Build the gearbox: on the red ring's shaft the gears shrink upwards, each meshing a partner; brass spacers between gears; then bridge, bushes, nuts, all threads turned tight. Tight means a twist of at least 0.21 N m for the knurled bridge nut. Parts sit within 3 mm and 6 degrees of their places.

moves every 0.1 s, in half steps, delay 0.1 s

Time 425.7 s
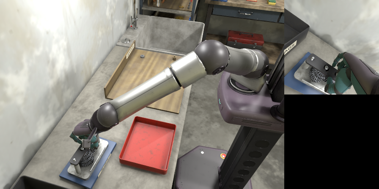C543 R447684376500600500407500537025t516519608i517573608m507544563r490543556l478542551e549589388

R502472502m500498507r500499504l501498505
R504460502t501501499m500500506r500497504
R504444502m499500505r500498504l500500502
R504440502r500498503l500500503
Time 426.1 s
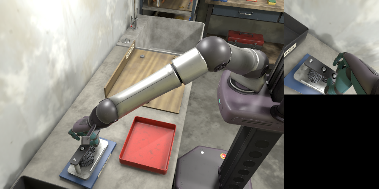C543 R447678377500600500407500537026t516519606i516575607m506543572r490540562l479539556e551586389

R502454500r500500502
R502476502r500500502
Rm500500501l500500502
Rr500500502
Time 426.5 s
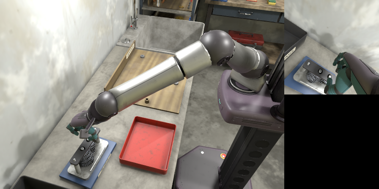C543 R447672376500600500407500537026t517519606i516575607m506543574r490540565l478539559e552583390

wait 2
Rt500498504i499503506
Rt501491513i498512515
Rt501481517i499523516
Rt498474511i500524508
